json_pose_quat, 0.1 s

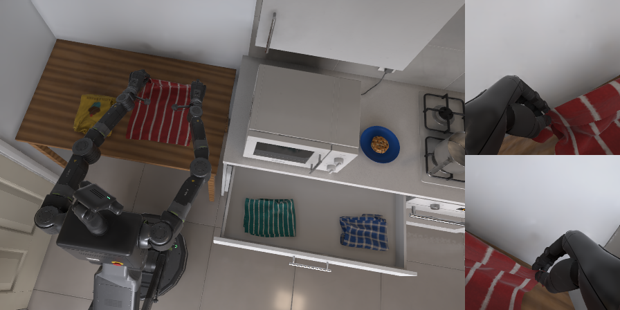R 862 -210 881, 65 12 -75, 76 -2 65, 0, tips 12 39 124, 23 49 125, 5 55 126, -10 43 56, -22 42 51. L 871 50 882, 64 -15 -76, -76 2 -65, 0, tips 15 -39 124, 21 -53 126, 3 -52 126, -13 -47 122, -28 -49 109. Base. Camera -52 -460 2441, 34 0 -94, 14 -99 5
{"right": {"position": [0.862, -0.210, 0.881], "rotation": [0.201, 0.653, 0.671, 0.288], "gripper": 0.000, "thumb": [0.012, 0.039, 0.124], "index": [0.023, 0.049, 0.125], "middle": [0.005, 0.055, 0.126], "ring": [-0.010, 0.043, 0.056], "little": [-0.022, 0.042, 0.051]}, "left": {"position": [0.871, 0.050, 0.882], "rotation": [0.196, -0.638, 0.686, -0.290], "gripper": 0.000, "thumb": [0.015, -0.039, 0.124], "index": [0.021, -0.053, 0.126], "middle": [0.003, -0.052, 0.126], "ring": [-0.013, -0.047, 0.122], "little": [-0.028, -0.049, 0.109]}, "base": [0.000, 0.000, 0.000]}

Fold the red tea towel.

{"right": {"position": [0.848, -0.208, 0.872], "rotation": [0.182, 0.658, 0.679, 0.269], "thumb": [0.020, 0.076, 0.104], "index": [0.018, 0.032, 0.116], "middle": [0.005, 0.036, 0.115], "little": [-0.021, 0.041, 0.052]}, "left": {"position": [0.855, 0.053, 0.873], "rotation": [0.178, -0.642, 0.693, -0.274], "thumb": [0.020, -0.076, 0.104], "index": [0.019, -0.030, 0.115], "middle": [0.005, -0.041, 0.119]}}
